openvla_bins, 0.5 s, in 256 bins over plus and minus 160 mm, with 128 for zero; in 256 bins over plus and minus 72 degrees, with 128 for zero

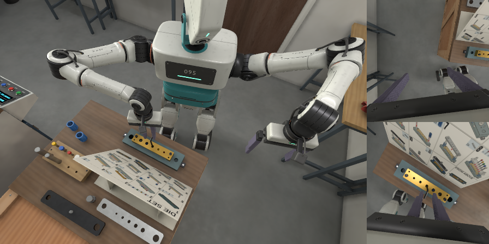R -155 63 848, -3 55 84, -100 -7 0, 30. L 298 110 649, -3 48 88, -98 -19 6, 128. Base. Camera 910, 4 -48 -88

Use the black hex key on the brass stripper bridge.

132 131 132 122 123 120 59 128 128 128 128 128 128 255 128 128 128
